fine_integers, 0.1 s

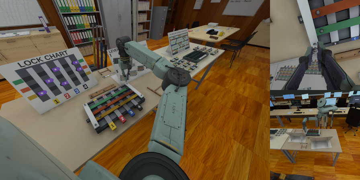R 710 345 108, 0 -1 -100, -78 63 0, 11. Base. Camera 230 37 513, 65 32 -68, 44 -90 0
70972,34506,10815,13475,-28331,85,1070,0,0,0

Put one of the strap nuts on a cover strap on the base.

70969,34522,10209,13457,-28340,87,0,-15,4,-1
